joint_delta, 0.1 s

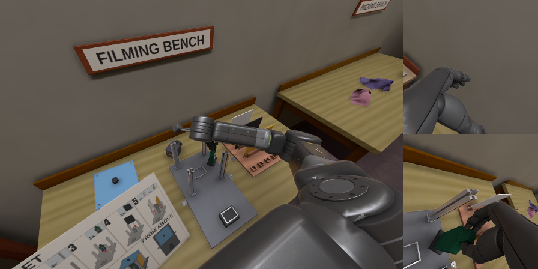R joints 40 48 -52 117 23 -115 88, 409 -314 168, -13 -13 -98, 66 -75 1, 20, tips 16 30 124, 24 65 125, 6 65 126, -10 42 56, -22 41 52. L joints 23 48 29 120 64 -83 83, 455 386 495, 59 -73 -34, -74 -66 12, 96, tips 15 12 123, 21 -106 124, 4 -106 125, -13 -107 122, -28 -104 102. Torso joints 382. Base. Head -31 46. Camera 61 -42 695, 59 -36 -72, -52 -85 0

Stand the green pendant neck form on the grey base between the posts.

R632506337483605495648485t501512497i499494498m500494497r500500500l501499500 L499499501500500501499500 B500500500
